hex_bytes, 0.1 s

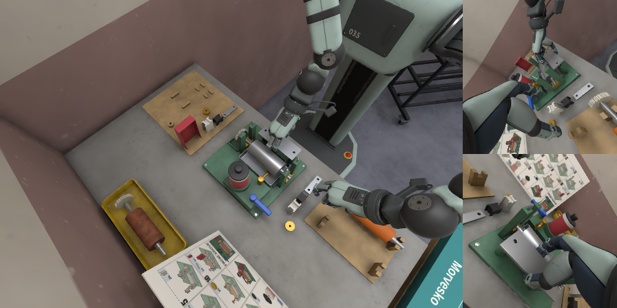R 121 628 337, 0 100 0, -70 -1 -72, 43, tips 13 12 104, 20 67 105, 5 67 105, -9 36 47. L 221 559 135, -1 100 0, 80 1 -59, 64, tips 12 -1 105, 20 -77 106, 6 -78 106, -8 -34 55. Base. Camera 715, -4 90 43, 100 5 0

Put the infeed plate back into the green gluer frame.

7FD802818800800800A5D80080080080080080080080080080080080080080080080080080034F800800800800800800800800800800800800800800800
